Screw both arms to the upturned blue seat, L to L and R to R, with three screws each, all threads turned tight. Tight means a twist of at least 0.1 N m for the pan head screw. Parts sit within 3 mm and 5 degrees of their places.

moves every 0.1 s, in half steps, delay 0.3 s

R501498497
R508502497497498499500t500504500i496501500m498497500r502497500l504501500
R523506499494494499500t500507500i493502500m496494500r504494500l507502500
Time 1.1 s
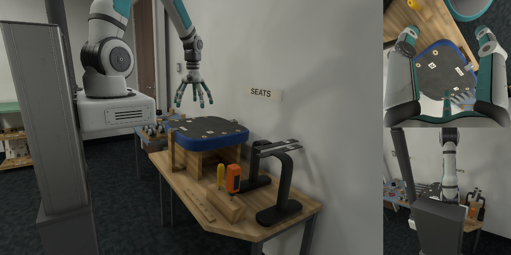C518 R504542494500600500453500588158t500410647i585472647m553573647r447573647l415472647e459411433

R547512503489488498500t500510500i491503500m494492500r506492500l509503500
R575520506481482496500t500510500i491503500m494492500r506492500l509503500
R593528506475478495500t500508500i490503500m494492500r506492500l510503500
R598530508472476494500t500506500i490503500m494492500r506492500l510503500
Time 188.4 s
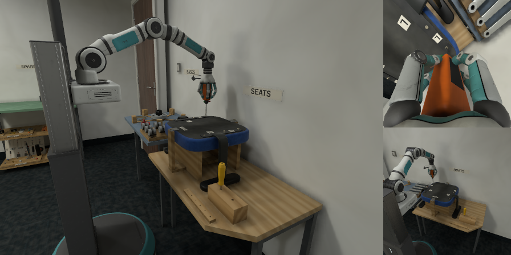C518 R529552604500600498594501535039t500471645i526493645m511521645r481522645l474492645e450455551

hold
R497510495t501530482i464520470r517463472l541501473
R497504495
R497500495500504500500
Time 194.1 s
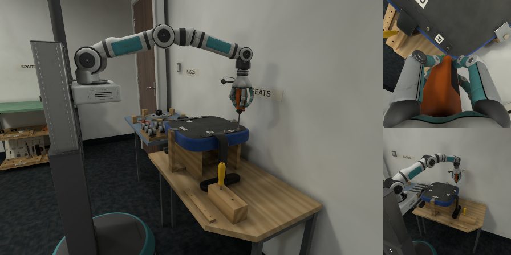C518 R569551527500600496595502532040t500472645i523500643m502524643r472517645l473487646e469469517

hold
hold
hold
R494514499
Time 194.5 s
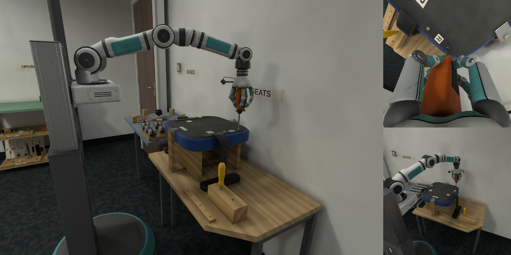C518 R569551528500600495595502532041t500472645i523500643m502524643r472517645l473486646e469469517

hold
hold
hold
hold
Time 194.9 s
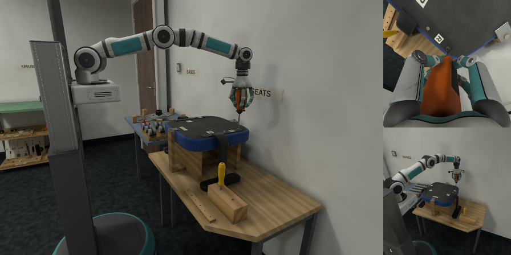C518 R568551528500600495595502532041t500472645i523500643m502524643r472517645l473486646e469469517

hold
hold
hold
Ri468507477m488466474r532471471l541514469
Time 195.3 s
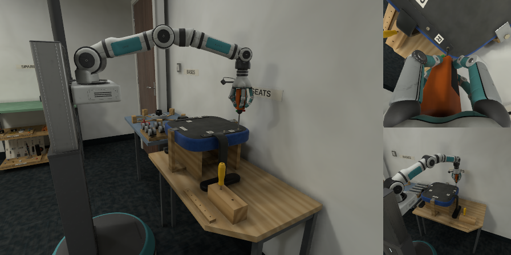C518 R569551528500600495595502532041t500472645i523500643m502524643r472517645l473486646e469469517

hold
R497512499
hold
hold
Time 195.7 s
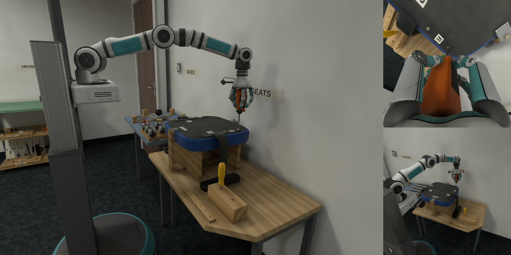C518 R569551528500600495595502532040t500472645i523500643m502524643r472517645l473487646e469469517

R494512499
hold
hold
R496512498
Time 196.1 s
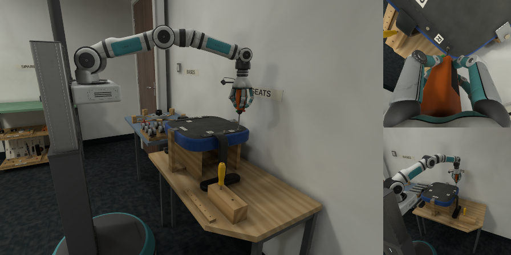C518 R569551528500600495595502532040t500472645i523500643m502524643r472517645l473487646e470470517

hold
hold
R496514501
hold
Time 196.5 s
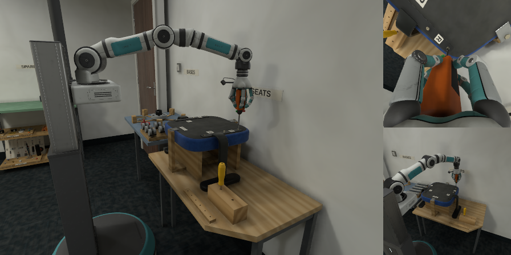C518 R569552527500600495595502532040t500472645i523500643m502524643r472517645l473487646e470469517

Rt500529482i467506477m489465474r532471471l541515469
R496514498
hold
hold
